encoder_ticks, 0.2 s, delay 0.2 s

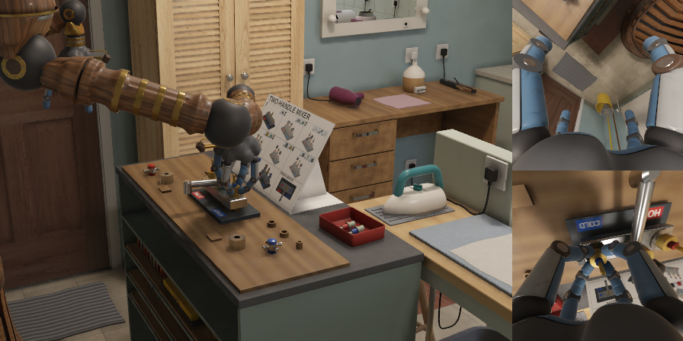R joints 33 73 -98 98 76 -75 27, 660 -26 104, 0 19 -98, 78 61 12, 28, tips 0 -23 178, 24 -1 179, 0 25 178, -23 0 178. L joints -73 -66 101 143 83 -115 122, 343 487 283, 0 0 -100, 0 -100 0, 195, tips 0 110 179, 110 0 179, 0 -110 179, -110 0 179. Torso joints 453. Base. Camera -133 -1830 884, 41 85 -35, 90 -43 -1
2428,2881,930,3165,2917,1200,2358,28,0,-23,178,24,-1,179,0,25,178,-23,0,178,1220,1297,3196,3671,2992,737,3431,195,0,110,179,110,0,179,0,-110,179,-110,0,179,453,0,0,2048

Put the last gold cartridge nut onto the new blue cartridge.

2438,2835,968,3166,2881,1160,2852,13,0,-15,174,8,3,171,-2,11,171,-10,-2,172,1221,1298,3194,3671,2990,737,3430,195,0,110,179,110,0,179,0,-110,179,-110,0,179,454,0,0,2048
